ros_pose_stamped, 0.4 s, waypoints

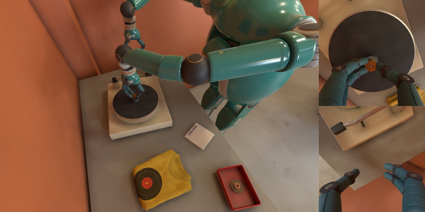R 421 -390 921, 0 -1 -100, 86 -51 0, 56, tips 0 -37 146, 12 36 147, -12 35 147. L 519 -90 874, 1 0 -100, -76 65 -1, 16, tips 0 17 144, 12 -16 146, -12 -16 145. Base. Camera 573 471 1447, -19 -60 -78, -93 37 -5
right_pose: {position: {x: 0.4208, y: -0.3902, z: 0.9212}, orientation: {x: 0.869, y: 0.494, z: -0.004, w: 0.003}}
right_gripper: {position: 0.0557}
right_thumb: {thumb_x: 0.0000, thumb_y: -0.0372, thumb_z: 0.1458}
right_index: {index_x: 0.0115, index_y: 0.0357, index_z: 0.1466}
right_middle: {middle_x: -0.0115, middle_y: 0.0355, middle_z: 0.1466}
left_pose: {position: {x: 0.5194, y: -0.0902, z: 0.8736}, orientation: {x: -0.419, y: 0.908, z: -0.003, w: 0.002}}
left_gripper: {position: 0.0156}
left_thumb: {thumb_x: 0.0000, thumb_y: 0.0169, thumb_z: 0.1441}
left_index: {index_x: 0.0115, index_y: -0.0160, index_z: 0.1457}
left_middle: {middle_x: -0.0115, middle_y: -0.0156, middle_z: 0.1454}
base: {forward: 0.0000, left: 0.0000, turn_left: 0.000}

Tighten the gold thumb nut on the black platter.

right_pose: {position: {x: 0.4207, y: -0.3904, z: 0.9211}, orientation: {x: 0.869, y: 0.494, z: -0.004, w: 0.003}}
right_gripper: {position: 0.0555}
right_thumb: {thumb_x: 0.0000, thumb_y: -0.0371, thumb_z: 0.1459}
right_index: {index_x: 0.0115, index_y: 0.0361, index_z: 0.1466}
right_middle: {middle_x: -0.0115, middle_y: 0.0355, middle_z: 0.1467}
left_pose: {position: {x: 0.5195, y: -0.0903, z: 0.8741}, orientation: {x: -0.421, y: 0.907, z: -0.002, w: 0.001}}
left_gripper: {position: 0.0237}
left_thumb: {thumb_x: 0.0000, thumb_y: 0.0221, thumb_z: 0.1440}
left_index: {index_x: 0.0115, index_y: -0.0205, index_z: 0.1454}
left_middle: {middle_x: -0.0115, middle_y: -0.0209, middle_z: 0.1450}
base: {forward: 0.0000, left: -0.0001, turn_left: 0.000}
